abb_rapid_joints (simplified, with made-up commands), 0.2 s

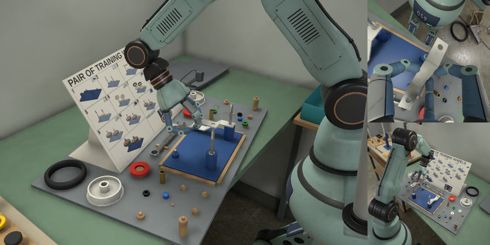R joints -10 26 101 5 82 -82, 320 83 146, -62 0 -78, 0 100 0, 26, tips 0 -27 133, 14 11 130, -15 10 131. Torso joints 240. Base. Camera 35 789 644, 35 -77 -53, -91 -42 0
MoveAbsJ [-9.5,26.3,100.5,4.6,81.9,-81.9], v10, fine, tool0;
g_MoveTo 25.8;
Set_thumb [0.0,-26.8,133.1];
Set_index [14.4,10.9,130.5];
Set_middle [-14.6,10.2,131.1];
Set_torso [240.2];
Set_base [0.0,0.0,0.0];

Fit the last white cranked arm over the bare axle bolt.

MoveAbsJ [-10.8,26.0,101.1,2.9,80.7,-81.5], v40, fine, tool0;
g_MoveTo 10.9;
Set_thumb [0.0,-19.9,129.9];
Set_index [11.6,6.9,128.2];
Set_middle [-11.5,6.1,128.6];
Set_base [-0.1,0.2,0.0];
